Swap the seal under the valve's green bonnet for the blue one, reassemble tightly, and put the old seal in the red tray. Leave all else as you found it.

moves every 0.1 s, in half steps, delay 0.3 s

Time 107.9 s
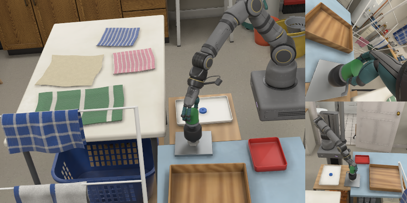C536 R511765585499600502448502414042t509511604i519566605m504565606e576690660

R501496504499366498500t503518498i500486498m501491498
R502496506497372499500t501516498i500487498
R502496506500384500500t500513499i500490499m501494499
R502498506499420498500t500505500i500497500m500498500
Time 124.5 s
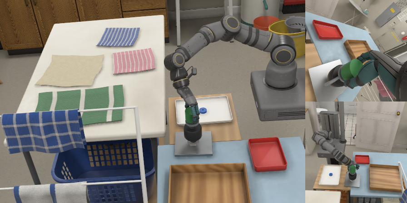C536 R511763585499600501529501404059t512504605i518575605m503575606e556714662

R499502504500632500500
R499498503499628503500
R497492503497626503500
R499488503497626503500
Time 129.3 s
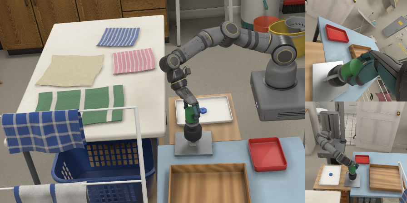C536 R511763585499600499568500427045t514510605i518569605m503567606e553721650

Rt499498500i500502500m500502500
Rt500498500i500502500m500503500
Rt500492500i500507500m500507500
Rt499494500i500506500
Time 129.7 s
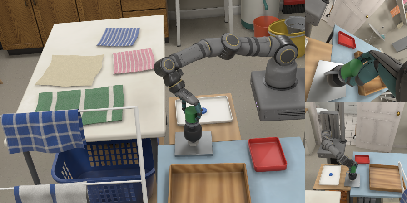C536 R511763585500600500577500437049t514508605i518570605m503569606e553725643

Rt499497500i500502500m500503500
hold
Rt500501500
Rt500501500
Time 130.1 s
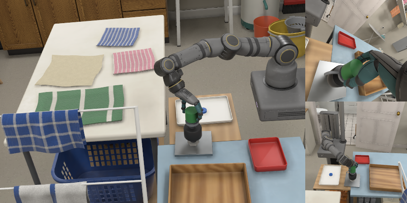C536 R512763585500600500577500437060t513503605i518575606m503575606e553725643

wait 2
R501498502500534500500
R501498502500568500500
R500498506500600500500e517420632
R502498506500618500500
R503498503498630501500
R503500503498636501500
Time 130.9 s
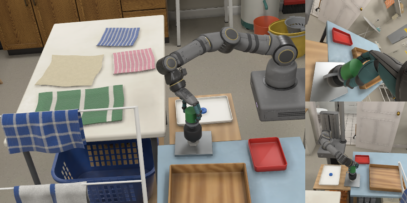C536 R511763585500600501556501417060t513503605i518575606m503575606e554717655

R501502504497638499500
R501504504497638499500
R499502504498636501500
R499498504499630503500
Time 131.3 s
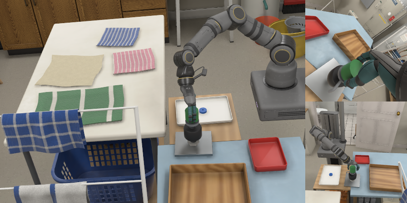C536 R512763585500600501483501401060t513503605i518575606m503575606e566699666

R499492503499626503500
R498488501497624503500
R496488501497624503500
R496490501499630504500
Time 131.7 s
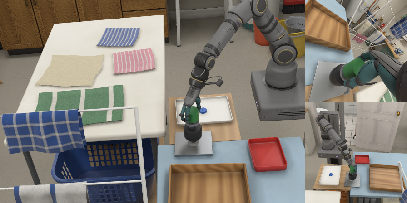C536 R512765586502600501420502440060t513503605i518575606m503575606e584686652

R494494502501634504500
R496496501503638503500
R498498501505638502500
R501500502504640501500
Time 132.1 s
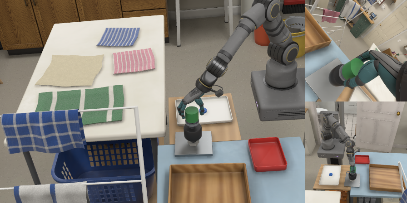C536 R512763586502600499400502509060t513503605i518575606m503575606e589687639

R503500501504636501500
R504500501502620499500
R504500501502600499500
R503500501500586500500
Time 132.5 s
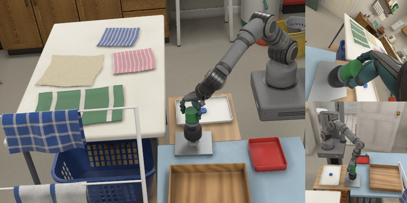C536 R511763586500600499437501578060t513503605i518575606m503575606e581699625

R501500502500570500500
R501500502500544500500
R501500504
hold
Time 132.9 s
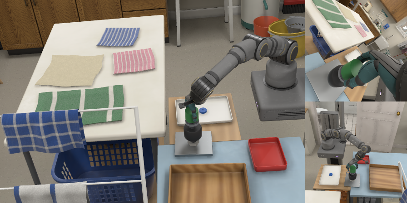C536 R512763585500600499486501599060t513503605i518575606m503575606e573717616

Rt500503500i500497500m500496500
Rt500509500i500491500m500490500
Rt500511500i500490500m500493500
Ri500496500m500494500
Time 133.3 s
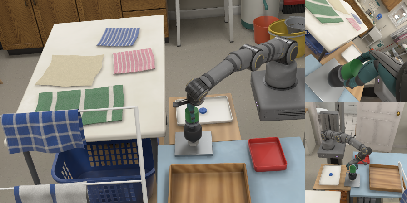C536 R512763586500600500495500600058t513503605i518574606m503574606e571722615

Rt500503500i500498500m500498499
Rt501524495i499485497m501491497
Rt504542486i499472492m501485495
Rt505549479i499467489m501483494
R499498503500492500500t506547481i499469490
R499496503500470500500t506546481i499468490m500481495
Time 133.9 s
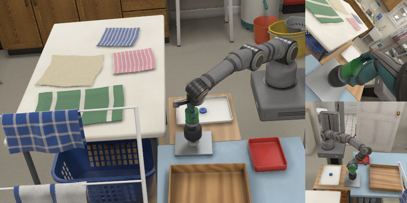C536 R512763585500600500495500600044t512510605i518567605m503566605e571722615

R499496503500448500500t505540486i500472492m500484496
R501496502500432500500t503532491i500477495m501487497e541400537
R499496503500412500500t502525495i500482497m502490498
R499496503500392500500t501517497i500488498m501492498
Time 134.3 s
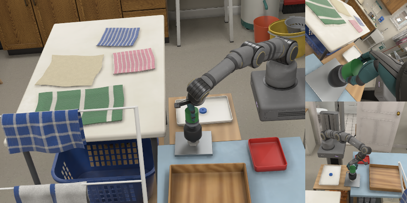C536 R512763585500600500482500598043t513511605i517567605m502566605e574715617

R499496503500376500500t501511498i500492499m501495499
R500496500500368500500t501508499i500494499m501496499
R500496500498366501500t501511499i500493499m501495499
R502496499498364501500t501520497i500488498m501493498
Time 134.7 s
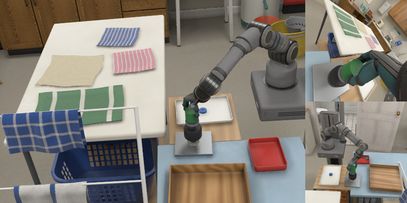C536 R512763586501600500432501573045t513509605i518567605m503566605e582698626

R502496499498366501500t502533492i500479496m501488497
R504496499498368501500t504543485i499471492m501484496
R504496499498372501500
R502498499498378501500t504539487i499472492
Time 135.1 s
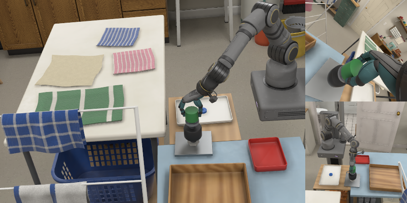C536 R511763586501600500400501504044t513510604i518567605m503566605e588687640

R502498499498380501500t503533490i500475494m501485496
R502498499498376501500t502527493i500479496m501488497e408544598
R502496499497370499500t502520497i499484498m500490498
R502494499495366498500t502514498i499488498m500492498
